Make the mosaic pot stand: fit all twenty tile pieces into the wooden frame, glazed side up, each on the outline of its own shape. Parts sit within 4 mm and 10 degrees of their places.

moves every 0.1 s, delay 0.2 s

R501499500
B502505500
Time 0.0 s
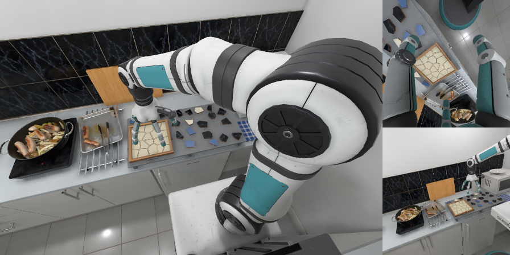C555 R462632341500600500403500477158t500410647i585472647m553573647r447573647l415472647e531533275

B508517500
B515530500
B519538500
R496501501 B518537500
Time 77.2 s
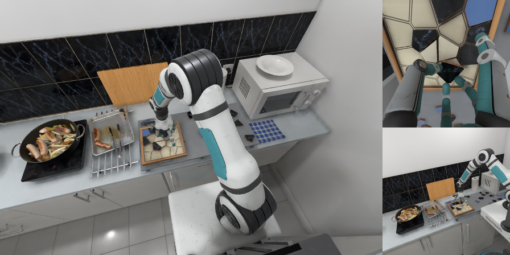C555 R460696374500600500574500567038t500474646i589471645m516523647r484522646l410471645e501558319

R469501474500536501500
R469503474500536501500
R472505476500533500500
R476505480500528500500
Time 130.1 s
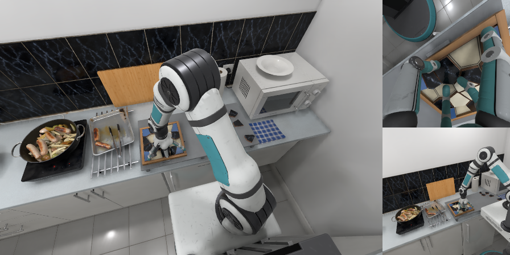C555 R465703353500600500472500596054t500464646i606465635m520528646r479529646l395466636e501554312

R514488512500494500500
R526491523500489501500i502499498
R537494533500485500500i502499498
R543496539500482500500
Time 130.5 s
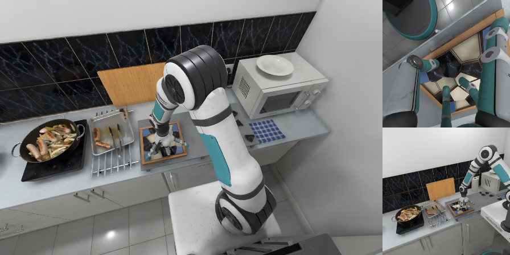C555 R468698357500600500466500594058t500463646i609465633m522530646r478530646l388464630e506551313

R544497540500481500500i504499496
R545498540501481500500i504499496
R545498540501481499500
R545499540501481499500
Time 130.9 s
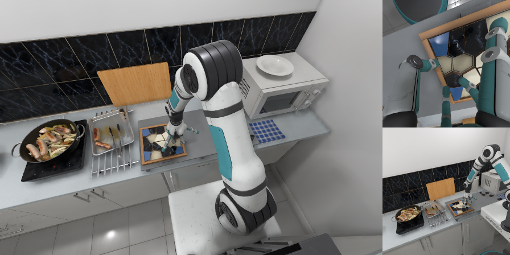C555 R486697373499600499442500581058t500463646i610465632m522530646r478530646l388464630e515553320

R545499541500481500500
R545499541500480500500
R545499541501480499500
R545499540501481499500
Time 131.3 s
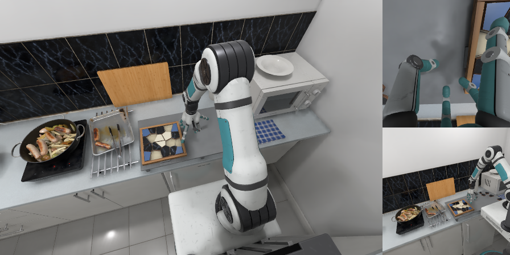C555 R505697391499600499421500562058t500463646i610465632m522530646r478530646l388464630e524558328

R545499540501481500500
R545499540501481500500
R545500540501481499500
R544501540501481499500
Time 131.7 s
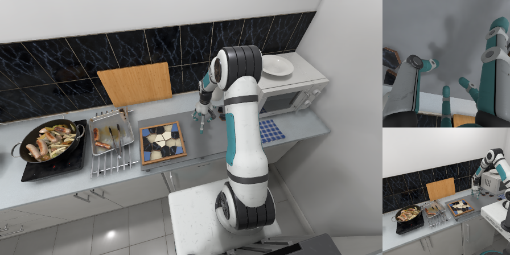C555 R524697409499600499407499536058t500463646i610465632m522530646r478530646l388464630e533565336

R543502540501481500500
R540505536501483500500
R534508530501486500500
R524509521501490499500
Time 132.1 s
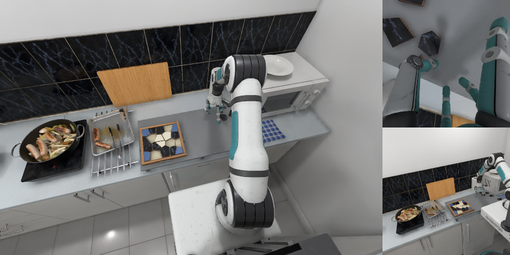C555 R543698426499600500400499509058t500463646i610465632m522530646r478530646l388464630e541577344

R514508512501494499500
R506504505500497500500
hold
hold
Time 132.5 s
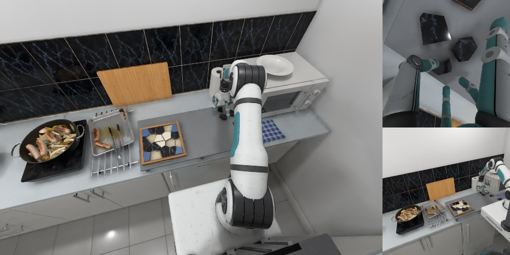C555 R552702434500600500400500495058t500463646i610465632m522530646r478530646l388464630e545585348

hold
R500504499501497500500t500503500i503499497m499498500r502498500
R500509498501494499500t500507500m497495500r504495500
R500512498500494499500t500509500m495492500r506492500
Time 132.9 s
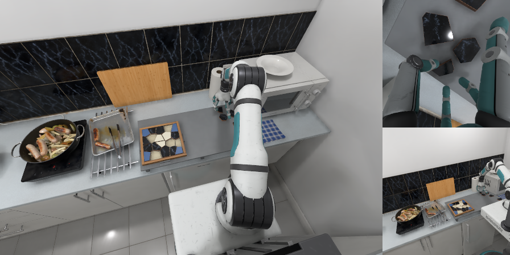C555 R552702434499600499400499495058t500463646i610465632m522530646r478530646l388464630e545585348

R500511498500497500500t500510500m494491500r506491500
R500508499t500511500m493491500r507490500
R500503499t500511500m493491500r507490500
Rt500510500m493490500r506491500
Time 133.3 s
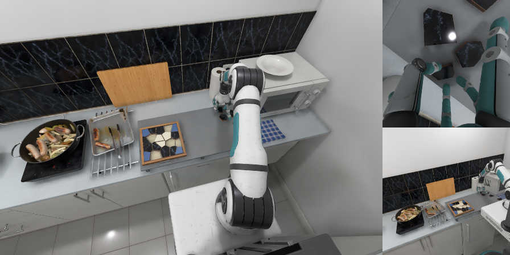C555 R552707434500600500401500488037t500474647i610465632m516522647r485522647l388464630e545588349

Rt500502499i502499498m499498499r501498499
Rt500506497i500499500m495494497r504495497l502500502
Rt500508496i497501503m496495496r504495496l506501505
Ri495502505m495494496r504494496l507502506
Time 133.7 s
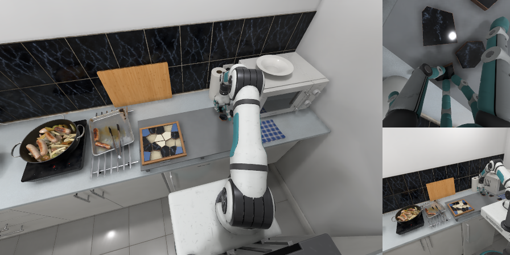C555 R552707434500600500401500488021t500482647i610464632m511516647r489514647l388464630e545588350

Rt500508496i493502505l506502505
Ri494502505l506502505
R500498499i496501503l506502505
R500494499
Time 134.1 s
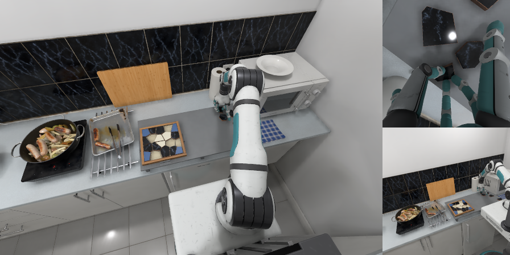C555 R552708434500600500401500488021t500482647i604466637m511516647r489515647l394465635e545588350

R500488499
R500483498
R495481493500499500500
R487482485500498500500
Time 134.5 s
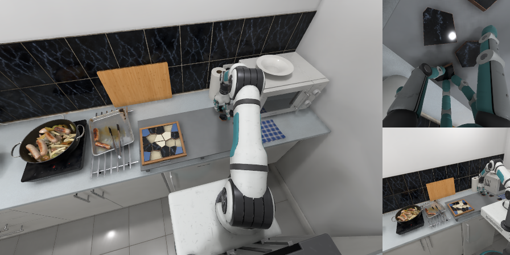C555 R552704434500600500401500488021t500482647i600467640m511516647r489515646l400467640e545585348

R474485474500497500500
R463490463500496500500
R457493457500495500500
R455495455500495500500
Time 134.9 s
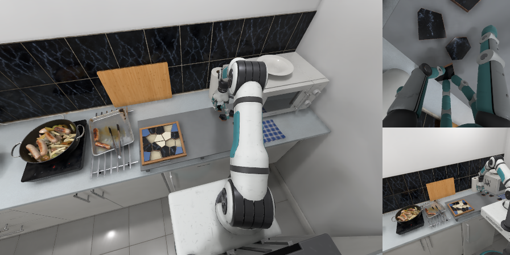C555 R544698426500600500401500485021t500482647i600467640m511516647r489515646l400467640e539573342

R455497455500495500500
R456498455499495500500
R456498455499495501500
R456498455499495501500
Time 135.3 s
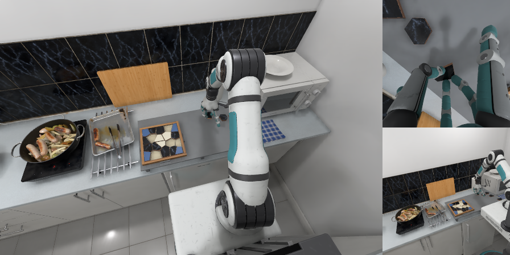C555 R524697408501600501403501477021t500482647i600467640m511516647r489515646l400467640e530562333

R456499455499495500500
R456499455500495500500
R455500455500495501500
R457501455499495501500
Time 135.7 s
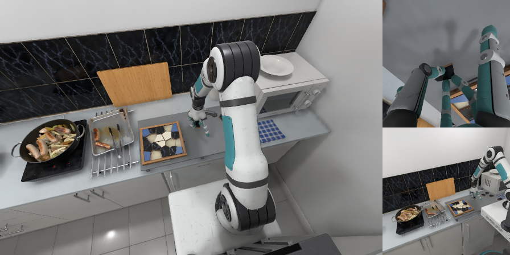C555 R505696389501600500405501470021t500482647i600467640m511516647r489515646l400467640e521555324

R461504460499496501500
R467506466500497501500
R477508476500497501500
R487507485
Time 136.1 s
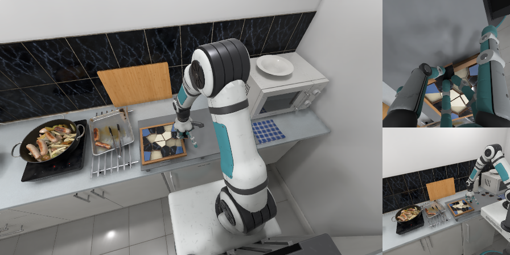C555 R487698371500600500407501464021t500482647i600467640m511516647r489515646l400467640e512552318

R495504493
R499501497499500500500
hold
hold
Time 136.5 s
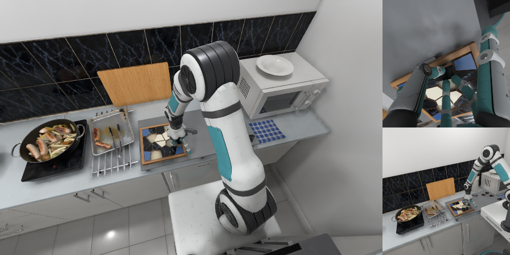C555 R481700366500600500408500462021t500482647i600467640m511516647r489515646l400467640e510553317

hold
hold
R502499500
hold
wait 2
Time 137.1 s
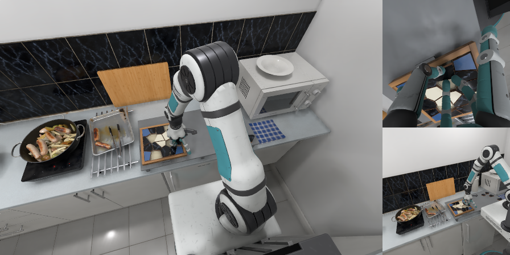C555 R481701366500600500407500462021t500482647i600467640m511516647r489515646l400467640e510553317

R501500499
R501502499
R501504499
R501505499
R501505500
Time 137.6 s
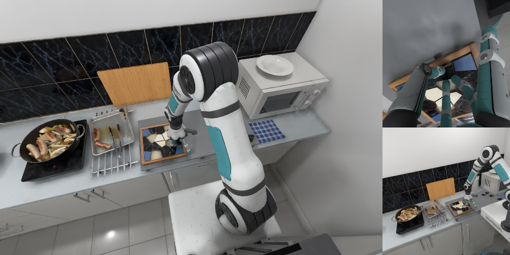C555 R481702366500600500407500462021t500482647i600467640m511516647r489515646l400467640e509553318

R502504500
R502503499
hold
hold
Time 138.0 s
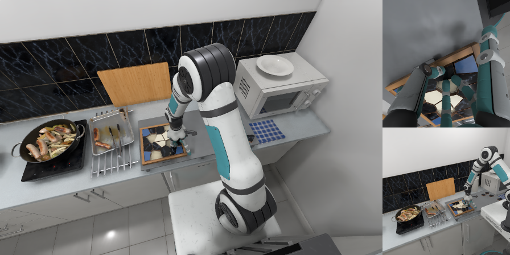C555 R481704366500600500407500462021t500482647i600467640m511516647r489515646l400467640e509555319

hold
Rt500505497i501500499m497496498r503496498l499500499
R501498500t500491500i504499497m505507500r495507500l494498496
R501497500t500480500i508498494m513518500r487518500l490497492
R501495499t500473501i509497493m516522501r483523501l489496490
R501492499t500479500i506498495m512517500r487518500
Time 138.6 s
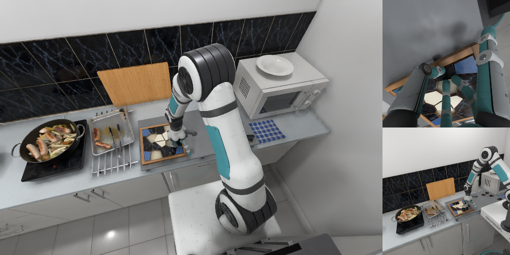C555 R481704366500600500407500462028t500478646i600467640m513518646r488517646l397466638e509555319

R502490499i504499496
R508489503500504500500i505498495
R516489510500509500500i506498495l499500499
R528491519500516500500l499500500
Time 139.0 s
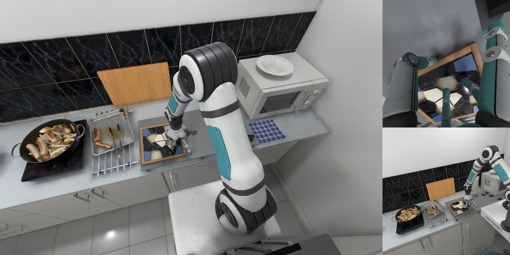C555 R482701366500600500407500463077t500453647i608465634m527538647r473538646l388463629e511553317

R540493527500523500500
R546495532501528500500
R548497533501529500500
R548498533500529500500
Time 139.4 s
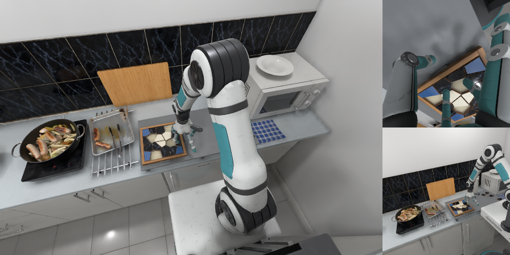C555 R495697375500600500401500489079t500453647i613463629m528539646r472538646l387463628e519552321

R548498532500529500500
R548498533500529500500
R549499533500529499500
R549499533500529499500
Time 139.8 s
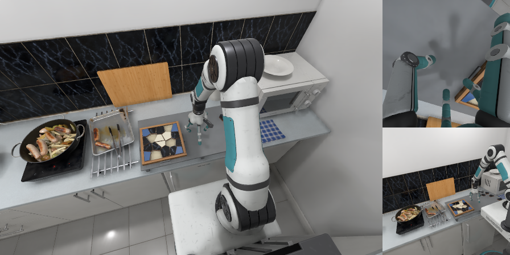C555 R515697390499600500405499533079t500453647i613463629m528539646r472538646l387463629e529556327

R548499533501529499500
R548501533501529500500
R547502532501529500500
R543505529500526500500
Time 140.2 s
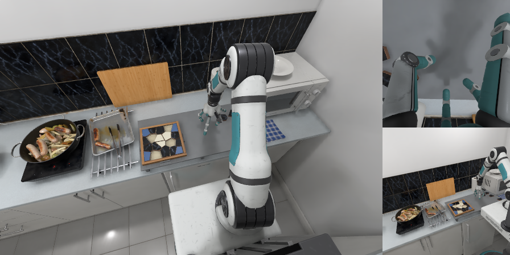C555 R535697404500600500428500570079t500453647i613463629m528539646r472538646l387463629e538562334

R537507525500522499500
R526509517501516499500
R515508510501510499500
R507504504
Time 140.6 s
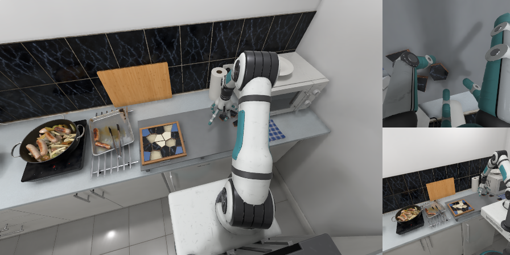C555 R552700416500600499458500591079t500453647i613463629m528539646r472538646l387463629e545570340

hold
hold
hold
hold
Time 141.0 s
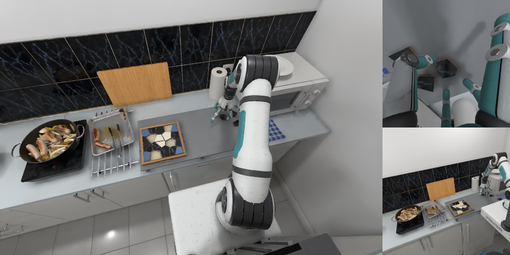C555 R555702418500600500464500593079t500453647i613463629m528539646r472538646l387463629e546572341

hold
R499499499
hold
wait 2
R500504499t500503500m498497500r502498500
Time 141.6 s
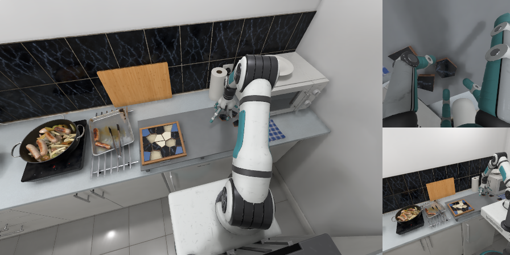C555 R555702418500600500463500593079t500453647i613463629m528539646r472538646l387463629e546572341

R500510499t500507500m496494500r504495500
R500513499t500510500m495492500r506492500
R500511499t500511500m494491500r506491500
R500507499t500511500m494491500r506491500
R500504499t500510500m493491500r507491500
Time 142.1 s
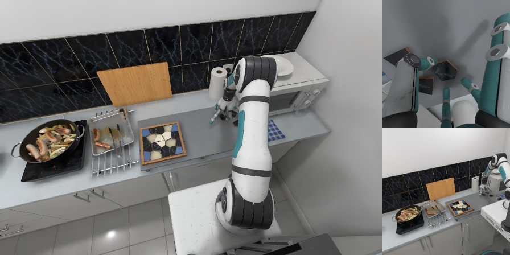C555 R555706418500600500463500593063t500461647i613463629m524532647r477533646l387463629e546575343

Rt500505500m494492500r506492500
Rt500505500m497496500r503496500
R500500499500501501500t500501500m500499500r500499500
Rt500504498i498501501m498498498r502497498l501501501
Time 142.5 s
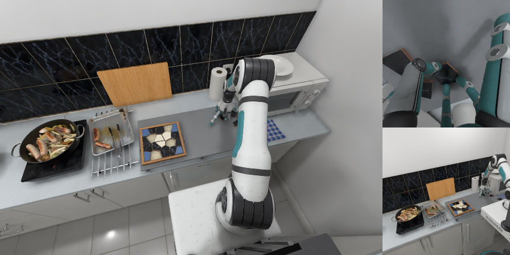C555 R555707418500600500463500593042t500471647i613463629m517523647r483524647l387463629e546575343

R500501499500500500500t500507496i495502504m496495497r504494497l504502504
Rt500508496i494502505l507502506
Rt500508497i494502505
Ri494502505l506502505
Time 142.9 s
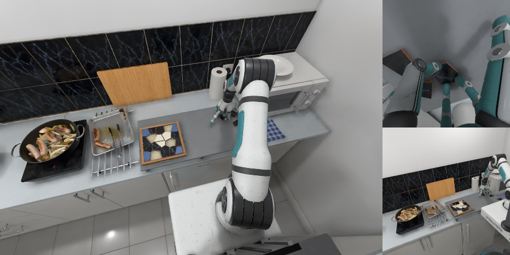C555 R555708418500600500464500593042t500471646i610465632m517523646r483524647l389464631e546576344

R500497498i494502505l506502505
R500494498i494502504l506502505
R501488499i494502504
R500483499i493502504
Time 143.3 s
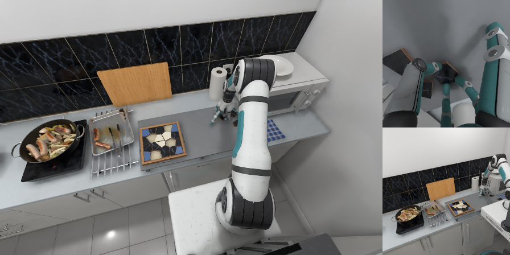C555 R555707418500600500464500593042t500471647i603467637m517523646r483524647l397466638e546575343

R493481495500504500500i493502504
R484482489500509500500i493502504
R469485480500516500500i494502503
R455490472500523500500
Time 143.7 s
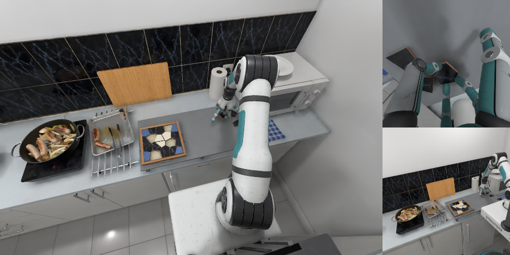C555 R553701417500600500468500595042t500471647i595469642m517523646r483524647l400467640e544569339

R447494468500527500500
R446495467500528501500
R446496467499529501500
R446497467499529501500
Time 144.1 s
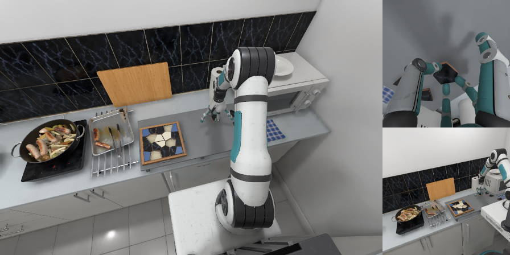C555 R534697406500600501501499600042t500471647i590471645m517523646r483524647l400468640e534560333

R446498466500529500500
R446499466500528500500
R447499466500528501500
R447499467500529501500
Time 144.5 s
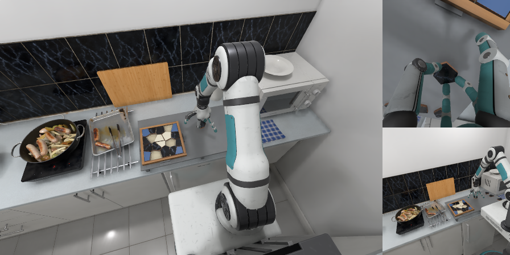C555 R510696392501600500543499590042t500471647i590471645m517523646r483524647l400468640e523555326

R447499467499529501500
R447501468499528501500
R452504470500526501500
R460506474500523501500
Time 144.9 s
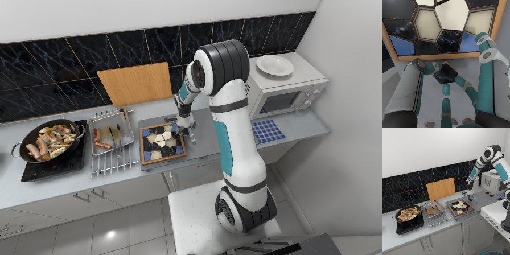C555 R486696378501600500576500565042t500471647i590471645m517523646r483524647l400468640e512554320

R472507482500516501500
R483507489500509501500
R493504495500504501500
hold
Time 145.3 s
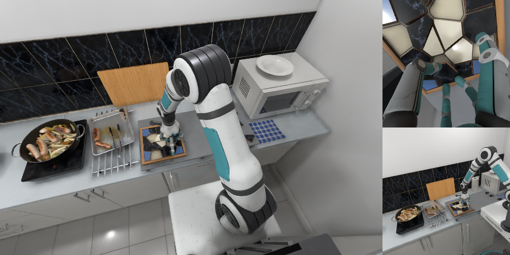C555 R471699369500600500592499540042t500471647i590471645m517523646r483524647l400468640e505555318

hold
hold
R501499499
hold
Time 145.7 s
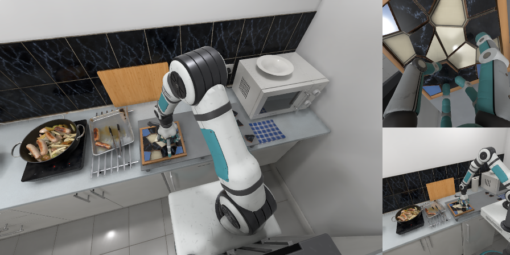C555 R469700368500600500592500538042t500471647i590471645m517523646r483524647l400468640e504556318

R502499499
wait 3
R502500500
R503502500
R503504500
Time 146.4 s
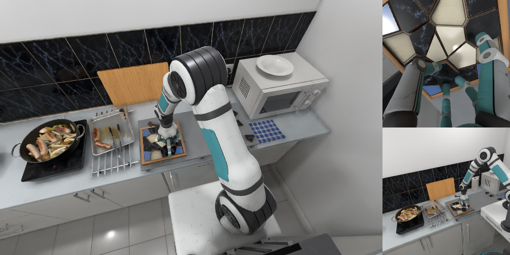C555 R470700368500600500592500538042t500471647i590471645m517523646r483524647l400468640e505556318

R502505500
R502505499
R501504499
R501503499500500500500
